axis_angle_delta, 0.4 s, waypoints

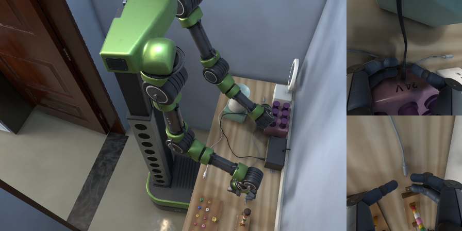R 407 -334 879, 24 -4 -97, 96 -17 24, 23, tips 0 -21 130, 12 19 130, -12 19 131. L 494 141 850, 0 29 -96, 16 94 29, 25, tips 0 22 130, 12 -20 131, -12 -20 131. Base. Camera 282 -830 2318, -17 53 -83, 98 16 -10

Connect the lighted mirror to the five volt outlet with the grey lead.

right position: 0.0 0.0 0.0; gripper: 2.3; thumb: 0.0 0.0 0.0; index: 0.0 0.1 0.0; middle: 0.0 0.0 0.0
left position: -2.5 -0.9 6.7; rotation: 0.94 -0.32 0.07 7.6; gripper: 2.3; thumb: 0.0 -0.1 0.0; index: 0.0 0.0 0.0; middle: 0.0 0.1 0.0
base: 0.0 0.0 0.0
